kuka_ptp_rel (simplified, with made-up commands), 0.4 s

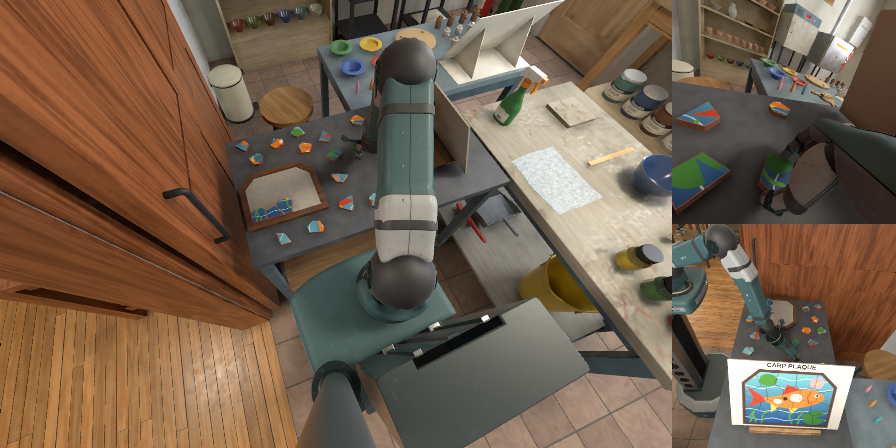R joints 24 55 105 -21 28, 609 -213 17, 22 21 -95, 70 -72 0, 33, tips 15 13 124, 15 79 125, 7 44 71. Torso joints 727. Base. Camera -4 148 817, 40 -17 -90, -40 -92 0

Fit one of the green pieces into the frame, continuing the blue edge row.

PTP_REL {A1 0.83, A2 3.52, A3 5.38, A4 -19.20, A5 23.04}
GRIP(17.4)
SET_middle({middle_x 0.0, middle_y 0.0, middle_z -1.3})
